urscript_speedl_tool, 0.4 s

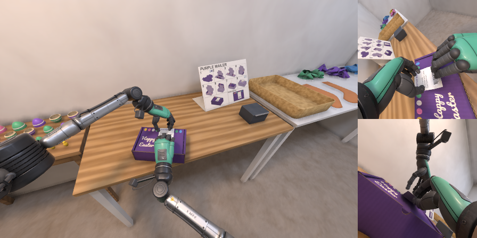R -68 457 384, 6 50 86, -10 -86 50, 0, tips 15 41 124, 21 52 124, 4 51 126, -13 47 121, -27 49 109. L -72 443 446, -1 100 0, -97 -1 -26, 36, tips 15 -21 124, 21 -72 125, 4 -72 125, -13 -73 121, -28 -75 109. Base. Head 0 35. Camera 560, 0 65 76, 100 0 0

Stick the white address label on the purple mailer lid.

speedl(in_tool([0.000, 0.000, 0.000, 0.00, 0.00, 0.00]), a=5) # right
rq_move(255) # right
set_thumb([0.000, 0.000, 0.000]) # right
set_index([0.000, 0.000, 0.000]) # right
set_middle([0.000, 0.000, 0.000]) # right
set_ring([0.000, 0.000, 0.000]) # right
set_little([0.000, 0.000, 0.000]) # right
speedl(in_tool([0.004, -0.009, 0.083, 0.00, 0.00, 0.00]), a=5) # left
rq_move(158) # left
set_thumb([0.000, 0.000, 0.000]) # left
set_index([0.000, 0.000, 0.000]) # left
set_middle([0.000, 0.000, 0.000]) # left
set_ring([0.000, 0.000, 0.000]) # left
set_little([0.000, 0.000, 0.000]) # left
set_base([0.000, 0.000, 0.000])
set_head([0.00, 0.00])
